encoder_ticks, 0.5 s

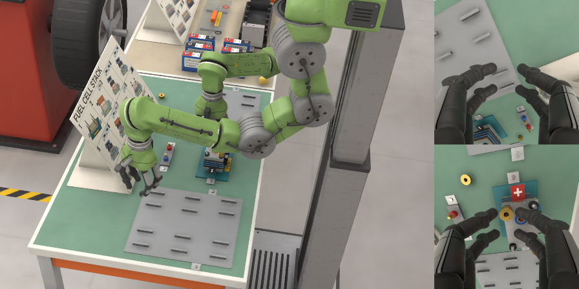R joints -48 -35 64 80 125 141 0, 294 38 93, 0 0 -100, -99 13 0, 24, tips 18 -20 147, 18 20 147, -18 19 146, -18 -19 146. L joints 15 -20 57 75 122 145 -97, 444 295 107, 2 1 -100, 91 -42 2, 28, tips 18 22 147, 18 -22 147, -18 -22 147, -18 22 146. Torso joints 821. Base. Camera 117 1385 1296, 8 -73 -67, -99 -16 5
1504,1651,2779,2959,3471,3654,2053,24,18,-20,147,18,20,147,-18,19,146,-18,-19,146,2216,1821,2702,2903,3439,3692,943,28,18,22,147,18,-22,147,-18,-22,147,-18,22,146,821,0,0,2048

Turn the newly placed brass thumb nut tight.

1491,1572,2862,2925,3515,3597,1579,3,18,-13,147,18,13,147,-18,13,147,-18,-14,147,2216,1822,2701,2903,3439,3692,943,28,18,22,147,18,-22,147,-18,-22,146,-18,22,146,821,0,0,2048
